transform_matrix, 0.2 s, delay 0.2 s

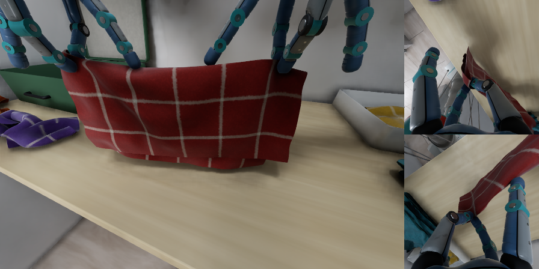R 359 -76 990, 0 0 -100, 100 0 0, 0, tips 0 -5 122, 85 0 117, 0 7 121, -75 0 122. L 360 185 989, 0 0 -100, 100 1 0, 0, tips 0 2 123, 76 0 122, 0 -10 122, -78 0 121. Base. Head 4 34. Camera 165 6 1014, 83 6 -56, 7 -100 0
right matrix: 0.002 1.000 -0.001 0.359 1.000 -0.002 -0.001 -0.076 -0.001 -0.001 -1.000 0.990; gripper: 0.000; thumb: 0.000 -0.005 0.122; index: 0.085 0.000 0.117; middle: 0.000 0.007 0.121; ring: -0.075 0.000 0.122
left matrix: -0.008 1.000 0.003 0.360 1.000 0.008 -0.001 0.185 -0.001 0.003 -1.000 0.989; gripper: 0.000; thumb: 0.000 0.002 0.123; index: 0.076 0.000 0.122; middle: 0.000 -0.010 0.122; ring: -0.078 0.000 0.121
base: 0.000 0.000 0.000
head: 0.071 0.595

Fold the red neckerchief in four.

right matrix: 0.003 1.000 -0.029 0.380 1.000 -0.003 -0.003 -0.076 -0.003 -0.029 -1.000 0.963; thumb: 0.000 0.019 0.101; index: 0.086 0.000 0.117; middle: 0.000 -0.025 0.091
left matrix: -0.009 1.000 -0.025 0.381 1.000 0.009 -0.003 0.186 -0.003 -0.025 -1.000 0.962; thumb: 0.000 -0.025 0.100; middle: 0.000 0.026 0.090
head: 0.071 0.593
